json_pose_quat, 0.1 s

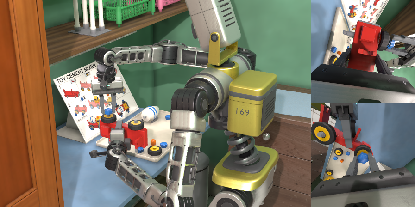R 456 81 227, 1 -1 -100, 73 68 0, 29. L 403 88 148, 50 -87 0, -1 -1 100, 70. Base. Camera -505 1361 913, 47 -79 -38, -86 -50 -1
{"right": {"position": [0.456, 0.081, 0.227], "rotation": [0.004, 0.401, 0.916, -0.002], "gripper": 0.029}, "left": {"position": [0.403, 0.088, 0.148], "rotation": [0.682, 0.685, 0.179, 0.184], "gripper": 0.070}, "base": [0.000, 0.000, 0.000]}

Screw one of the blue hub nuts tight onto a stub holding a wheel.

{"right": {"position": [0.456, 0.081, 0.225], "rotation": [0.005, 0.401, 0.916, -0.001], "gripper": 0.000}, "left": {"position": [0.403, 0.087, 0.149], "rotation": [0.683, 0.684, 0.180, 0.183], "gripper": 0.060}}
